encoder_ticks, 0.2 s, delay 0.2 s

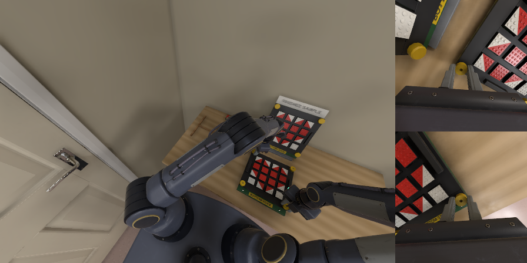R joints 24 20 2 137 -53 24 -117, 281 -300 865, 0 0 -100, -59 -81 0, 24. L joints -48 76 -28 62 14 58 138, 510 -132 864, 0 0 -100, -95 -32 0, 24. Torso joints 540. Base. Camera 42 25 1546, 56 22 -80, 37 -93 0
2320,2276,2066,3605,1446,2325,715,24,1499,2910,1731,2752,2202,2708,3615,24,540,0,0,2048

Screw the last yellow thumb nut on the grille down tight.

2226,2279,1961,3604,1510,2298,1138,21,1553,2886,1847,2754,2065,2698,3203,21,540,0,0,2048
